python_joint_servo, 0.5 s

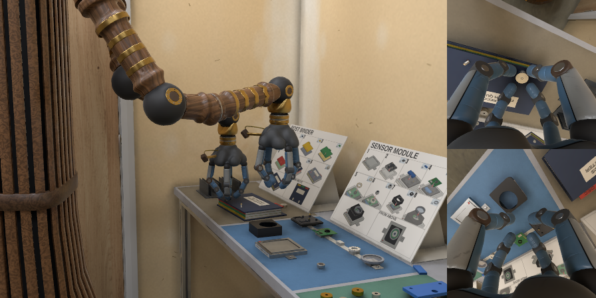R joints 24 30 -63 85 27 -98 17, 644 -49 159, -1 1 -100, 92 39 0, 40, tips 0 -30 179, 30 0 179, 0 29 178, -30 0 179. L joints -76 45 120 99 -38 -76 -49, 502 209 57, 1 0 -100, -99 11 -1, 34, tips 0 27 178, 27 0 178, 0 -27 179, -27 0 179. Torso joints 682. Base. Camera 419 -1686 525, 3 99 -16, 100 -3 0
right.servo_j([0.415, 0.518, -1.099, 1.479, 0.474, -1.711, 0.293])
right.gripper.move(0.040)
right.move_thumb(0.000, -0.030, 0.179)
right.move_index(0.030, 0.000, 0.179)
right.move_middle(0.000, 0.029, 0.178)
right.move_ring(-0.030, 0.000, 0.179)
left.servo_j([-1.318, 0.779, 2.093, 1.736, -0.667, -1.334, -0.861])
left.gripper.move(0.034)
left.move_thumb(0.000, 0.027, 0.178)
left.move_index(0.027, 0.000, 0.178)
left.move_middle(0.000, -0.027, 0.179)
left.move_ring(-0.027, 0.000, 0.179)
torso.move(0.682)
base.move(0.000, 0.000, 0.000)

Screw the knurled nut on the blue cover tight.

right.servo_j([0.416, 0.518, -1.099, 1.482, 0.474, -1.713, 0.293])
right.move_index(0.031, 0.000, 0.179)
right.move_middle(0.000, 0.030, 0.179)
right.move_ring(-0.029, 0.000, 0.179)
left.servo_j([-1.137, 0.995, 2.216, 1.727, -0.832, -1.137, -0.127])
left.move_ring(-0.027, 0.000, 0.178)
